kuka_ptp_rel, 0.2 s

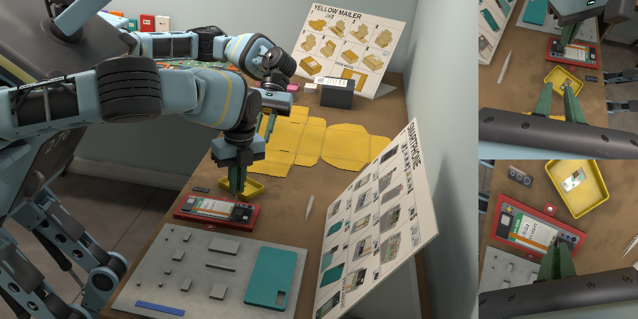R joints 142 4 -118 85 -65 68 122, 511 15 72, 0 0 -100, 78 62 0, 8. L joints 112 55 -78 97 -57 68 -59, 529 182 126, -5 -72 -70, -100 6 0, 20. Torso joints 346. Base. Camera 728 -940 676, -19 86 -48, 97 24 4

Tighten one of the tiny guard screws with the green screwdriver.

R: PTP_REL {A1 0.12, A2 0.31, A3 1.10, A4 0.15, A5 -0.49, A6 1.17, A7 -4.99}
R: GRIP(0.0)
L: PTP_REL {A1 -0.01, A2 0.10, A3 0.01, A4 0.13, A5 0.01, A6 -0.03, A7 0.01}
